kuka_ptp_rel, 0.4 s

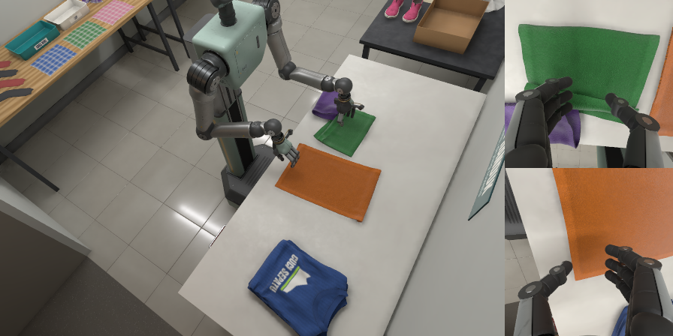R joints -17 8 -14 128 -2 -95 16, 394 -170 909, 26 1 -97, 97 4 26, 50, tips 0 -35 145, 23 33 147, 0 33 146, -23 33 147. L joints 10 3 -12 101 6 -104 93, 526 192 901, 10 4 -99, -3 -100 -5, 50, tips 0 35 145, 23 -33 146, 0 -33 146, -23 -33 146. Torso joints 865. Base. Camera 887 -903 2266, -39 38 -84, 83 54 -14

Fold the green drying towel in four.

R: PTP_REL {A1 0.27, A2 0.30, A3 -0.46, A4 -0.10, A5 -0.07, A6 -0.14, A7 0.59}
R: GRIP(50.4)
L: PTP_REL {A1 -0.04, A2 -0.09, A3 0.37, A4 -0.09, A5 -0.03, A6 0.10, A7 -0.33}
L: GRIP(50.0)
SET_base({forward -3.9, left -81.3, turn_left 0.38})
